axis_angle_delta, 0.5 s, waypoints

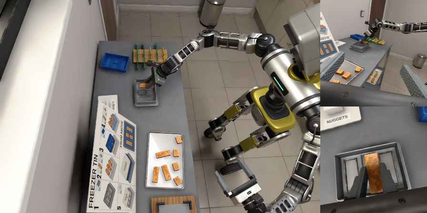R 626 -303 75, 56 -10 -82, -18 -98 0, 24. L 452 261 220, 16 -99 -7, -99 -15 -8, 110. Base. Camera 827 335 1028, -21 -44 -87, -95 30 8

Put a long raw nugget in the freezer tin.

right position: 0.0 -3.3 -0.2; rotation: 0.00 0.00 -1.00 1.5; gripper: 0.0
left position: 0.0 0.0 0.0
